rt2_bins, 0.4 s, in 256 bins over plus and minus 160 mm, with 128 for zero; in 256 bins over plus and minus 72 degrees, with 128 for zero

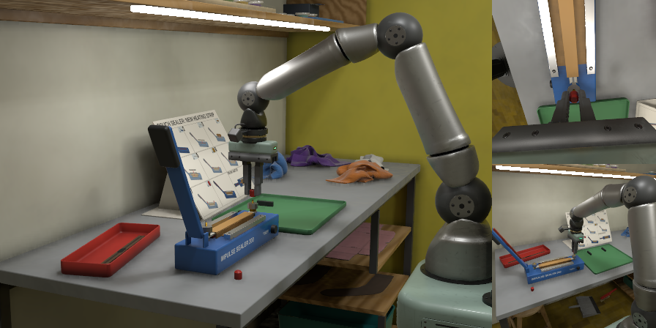R 524 31 123, 0 0 -100, 100 0 0, 15. Camera -116 1472 452, 41 -90 -17, -91 -42 1

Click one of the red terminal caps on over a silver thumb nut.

0 128 128 120 128 128 128 255
